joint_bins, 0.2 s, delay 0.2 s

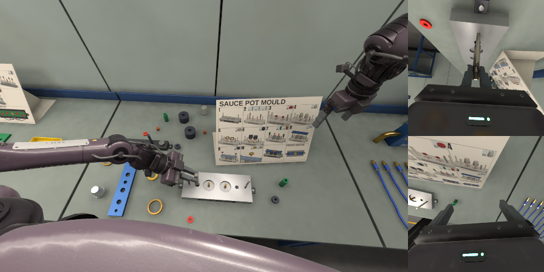R joints 116 33 -135 67 -70 31 93, 599 -330 1133, 0 0 -100, 48 -88 0, 110. L joints 51 71 -92 117 -24 9 40, 363 106 971, 11 -76 -64, 99 15 0, 15. Torso joints 878. Base. Camera 128 16 1579, 57 12 -81, 21 -98 0

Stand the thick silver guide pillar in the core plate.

128 128 128 128 128 128 128 255 126 126 127 125 129 128 126 15 128 128 128 128
